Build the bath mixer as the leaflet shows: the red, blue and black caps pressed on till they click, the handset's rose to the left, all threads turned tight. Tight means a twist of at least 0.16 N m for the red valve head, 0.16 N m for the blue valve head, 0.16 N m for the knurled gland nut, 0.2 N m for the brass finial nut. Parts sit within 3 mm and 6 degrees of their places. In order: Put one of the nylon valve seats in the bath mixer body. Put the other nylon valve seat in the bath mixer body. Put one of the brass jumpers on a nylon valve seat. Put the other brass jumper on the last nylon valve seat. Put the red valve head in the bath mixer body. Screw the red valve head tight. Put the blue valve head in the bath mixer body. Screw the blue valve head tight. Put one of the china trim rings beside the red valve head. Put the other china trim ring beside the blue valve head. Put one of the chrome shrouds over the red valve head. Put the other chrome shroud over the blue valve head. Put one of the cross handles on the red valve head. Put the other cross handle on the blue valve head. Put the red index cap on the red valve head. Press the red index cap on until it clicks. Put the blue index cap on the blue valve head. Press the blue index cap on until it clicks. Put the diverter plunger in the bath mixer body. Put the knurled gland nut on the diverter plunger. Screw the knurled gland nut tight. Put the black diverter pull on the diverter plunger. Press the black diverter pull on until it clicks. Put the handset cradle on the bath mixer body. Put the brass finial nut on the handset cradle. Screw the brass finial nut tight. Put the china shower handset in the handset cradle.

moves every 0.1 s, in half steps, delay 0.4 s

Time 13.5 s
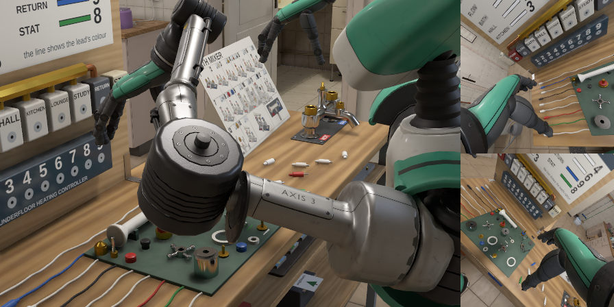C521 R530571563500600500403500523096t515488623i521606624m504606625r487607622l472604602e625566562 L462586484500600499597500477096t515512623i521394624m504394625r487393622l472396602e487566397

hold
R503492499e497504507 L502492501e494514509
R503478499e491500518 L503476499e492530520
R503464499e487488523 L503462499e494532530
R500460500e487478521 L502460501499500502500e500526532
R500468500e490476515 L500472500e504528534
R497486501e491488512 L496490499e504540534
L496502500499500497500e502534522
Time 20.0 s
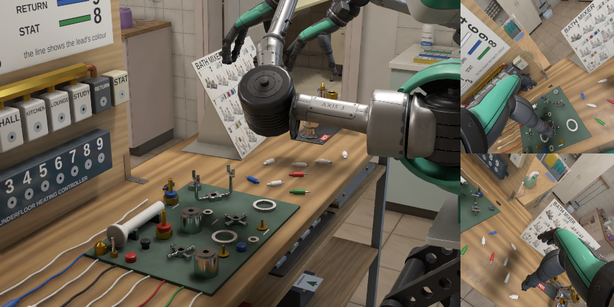C521 R550596640500600500405500532096t515488623i521606624m504606625r487607622l472604602e654572642 L512578583500600500587500451096t515512623i521394624m504394625r487393622l472396602e514576503

Ri495500500m502449460r502439461l507440489
Rm502471457r502459450l507444459
Rm501491473r501485460l502473455
Rm500499490r501498482l500497473
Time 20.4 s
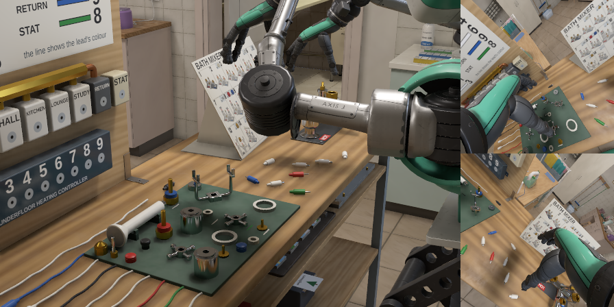C521 R550596640500600500405500532092t515488623i519606624m504585623r488594623l472600605e654572642 L512578583500600500587500451096t515512623i521394624m504394625r487393622l472396602e514576503

Rm500499497l501501493
Rr500500498l501500498
Rl501500498
R501500498t500502501i500494502r500500499l500501497 L501500498
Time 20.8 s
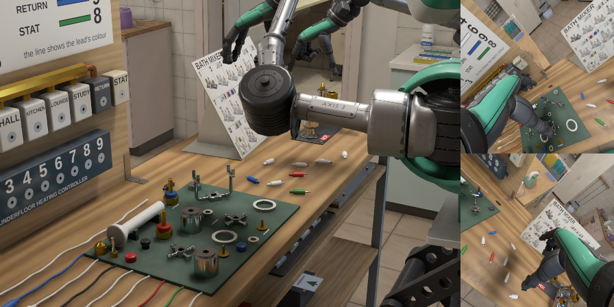C521 R550596640500600500405500532072t515488623i515605624m506544576r490541570l478538566e654572642 L512578583500600499587500451096t515512623i521394624m504394625r487393622l472396602e514576503

R495502485500492500500t500507502i500487502l500500498 L498502484500498500500e493496484
R487506467500484500500t500512501i500484498 L493504463500496500500e485490457
R477510444500472500500t500513500i500489495 L487506436500494500500e478484431
R469512421500460500500t500509500i500491488 L484508416500492500500e477476402
R465516409500454500500i501489485 L484512405500490500500e483470392
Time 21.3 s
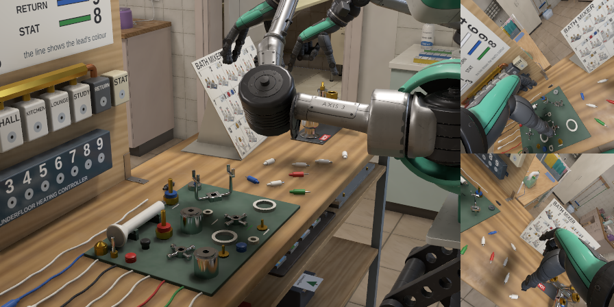C521 R550596639500600500405500530066t515490624i515598626m506543575r490540566l479539560e654573642 L512578582500600499587499451096t515512623i521394624m504394625r487393622l472396602e514576502

R463516403500452500500t500502497i501489489 L484510401500490500500e493464383
R463518403500452500500t500506492i501491495 L484512401499490497500e503468385
R463518403497450501500t501512483i501498498 L485510403499488497500e514466385
R463518403497450501500t501510484i501497499 L484510405500488500500e520484396
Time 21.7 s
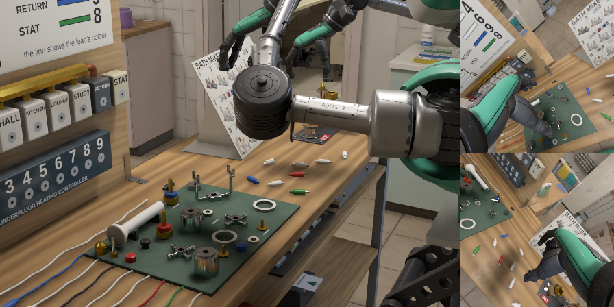C521 R544599624500600501400500504043t515503625i515580613m506543575r490540566l479539560e647571643 L509580566499600500590501456096t515512623i521394624m504394625r487393622l472396602e509571483

R463516403499452502500t500509490i500498500 L485510403500490500500e523506399
R463518403500452500500t500502501i500498500 L483514403498490499500
R463518403498450499500t500505499i501493498m500500498r500501498l500500498 L483512403498490499500
R461518405497450501500t501503499i500499500m500501500r500501500l501500500 L482512405498490499500
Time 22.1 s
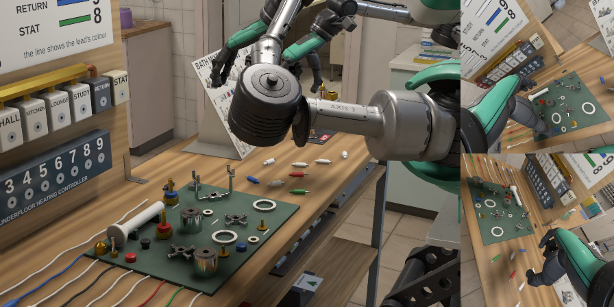C521 R536603603500600500406500467028t516515610i517573607m506543575r490540566l479539560e634570644 L505583545499600500593501464096t515512623i521394624m504394625r487393622l472396602e512566458

R462518405499452502500t500500498i500502501e412504473 L482512405500490500500
R463518403500452500500t500502499m500500501r500500501l500500501e412506467 L485512403500490500500
R464516402500450500500e408510457 L485512402498490499500
R464516402499450502500e409514448 L483510403498490499500
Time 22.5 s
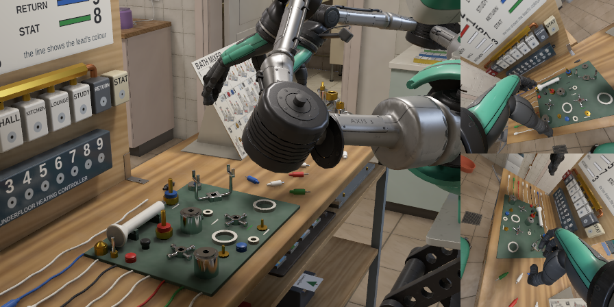C521 R527607582500600500424500435019t516521607i517568607m506543574r490541565l479539559e615571641 L502586524500600500596500471096t515512623i521394624m504394625r487393622l472396602e519570438

R463518403497452501500e413518442 L482512405500490500500
R464524408498454499500e415520432 L484512405500490500500
R467528411500454500500e422522426 L485512403500490500500
R470540419499458502500e433526426 L485512403500490500500
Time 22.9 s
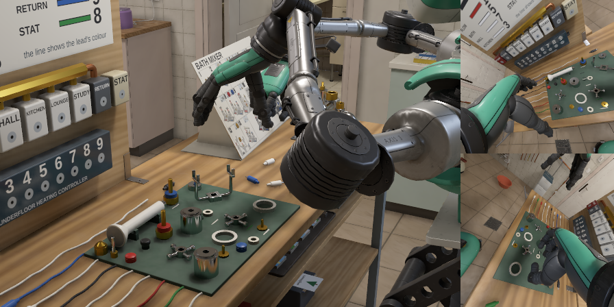C521 R520610564500600501449501414019t516523606i517571608m506544575r490541566l479539560e595573631 L499588505500600500597500477096t515512623i521394624m504394625r487393622l472396602e534574419

R474554429499464502500 L485512403500488500500
R478564446499474502500 L484510405500488500500
R487572462499482502500 L484512405500490500500
R492576477499488502500 L484512405497490501500
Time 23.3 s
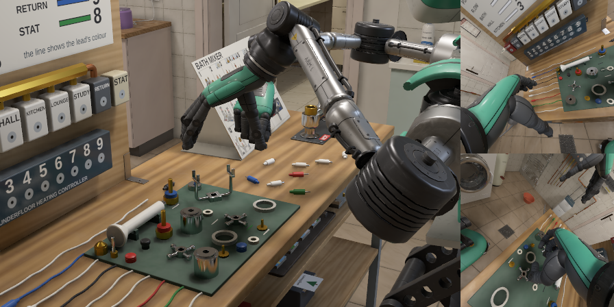C521 R512618542501600500486500401019t516523606i517571608m506544575r490541566l478539560e578578615 L495592482500600500599500486096t515512623i521394624m504394625r487393622l472396602e553577407

R496576488e494532483 L485510408497490501500
R500566496500498500500 L488508426500492500500
R500550500 L491508447500494500500
R500528500 L495504470
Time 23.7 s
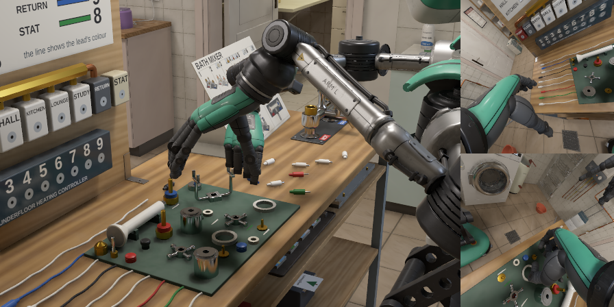C521 R508631533500600500500500400019t516523606i517571608m506544575r490541566l478539560e572586605 L491594464500600501600500493096t515512623i521394624m504394625r487393622l472396602e570579402

hold
hold
hold
hold
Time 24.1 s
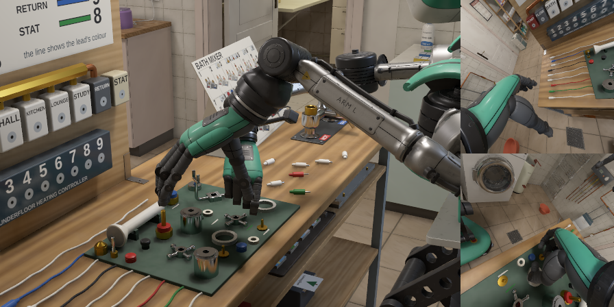C521 R508644532500600500502500400019t516523606i517571608m506544575r490541566l478539560e572591603 L489596449500600500600500498096t515512623i521394624m504394625r487393622l472396602e578579401

hold
R504514506
R506532511
R505546509
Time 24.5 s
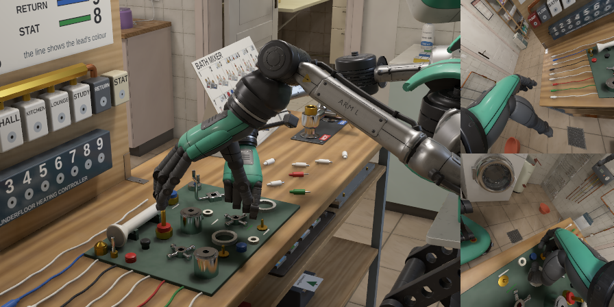C521 R508644532500600500502500400019t516523606i517571608m506544575r490541566l478539560e572591603 L489596449500600500600500498096t515512623i521394624m504394625r487393622l472396602e578579401

R501552503
R500554500501500503500e500520494
R500550500
R500538500500500500500
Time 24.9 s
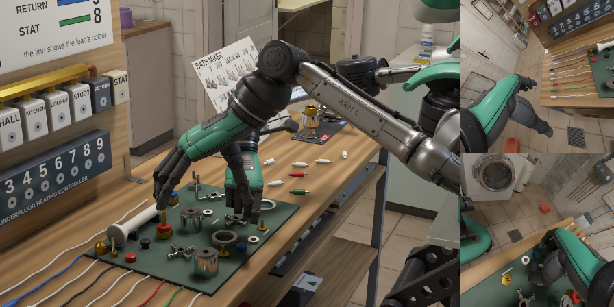C521 R509652534500600500502500400019t516523606i517571608m506544575r490541566l478539560e573594604 L489596449500600500600500498096t515512623i521394624m504394625r487393622l472396602e578579401

R502528501
R502514501
hold
hold
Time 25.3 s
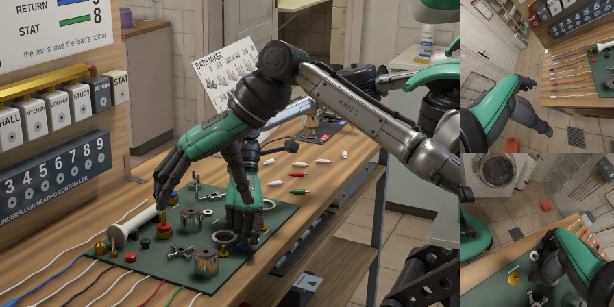C521 R509661533500600500502500400019t516523606i517571608m506544575r490541566l478539560e573599602 L489596449500600500600500498096t515512623i521394624m504394625r487393622l472396602e578579401

Rt501505500i500495500
hold
Ri501495500
Ri500495500
Rt500501500i500495500
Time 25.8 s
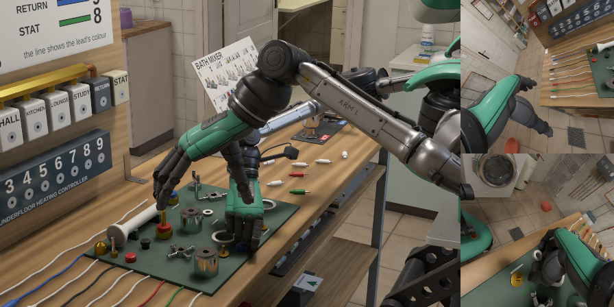C521 R509662533500600500502500400015t517526606i517569608m506544575r490541566l478539560e573600602 L489596449500600500600500498096t515512623i521394624m504394625r487393622l472396602e578579401

R500500500t500502500i500495500
Rt500500499i500499499m500500499r500500499
Rt500502499i500498499m500500497r500500497l501500497
R500492500t500501499i500499499 L500500500
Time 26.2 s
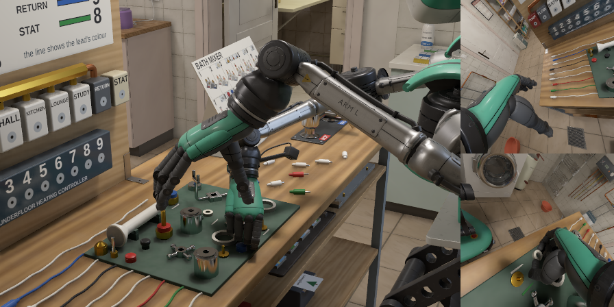C521 R509662534500600500502500400010t517528606i518564608m506543574r490541566l478539560e573600602 L489596449500600500600500498096t515512623i521394624m504394625r487393622l472396602e578579401

R500478500t500502500i500498500m500500497r500500497
R500454500m500500497r500500497l500501498
R500428500i500497499m500500497e497462514
R500410500r500501498e497452514
R500402500e497450512
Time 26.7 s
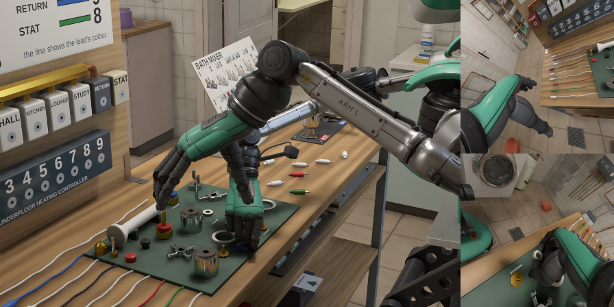C521 R509660534500600500502500400010t517529606i518564608m506543571r490541563l479539557e573599603 L489596449500600500600500498096t515512623i521394624m504394625r487393622l472396602e578579401

R502400505500502500500
R505402515500504500500
R510408530500508500500
R514418546501514498500
